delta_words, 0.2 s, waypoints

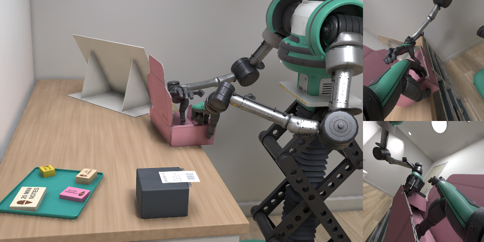R 40 474 1498, 12 59 -80, 10 -81 -58, 96, tips 13 -36 106, 21 130 107, 4 130 108, -13 131 104, -31 125 83. L 105 497 1411, -8 97 24, 29 25 -92, 42, tips 15 -20 124, 23 -77 126, 7 -77 125, -10 -41 62, -21 -40 57. Base. Camera 1403, 1 31 95, 100 -5 0

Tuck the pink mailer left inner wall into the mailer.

R right 1 down 11 tipnear 2 tipright 1t506494495i500500500m500500500r500500501l500499501 L left 1 down 5 near 3 tipnear 4 ccw 1 tipright 1 close 8t499496499i500504499m499505499r500500500l500500500 B500500500
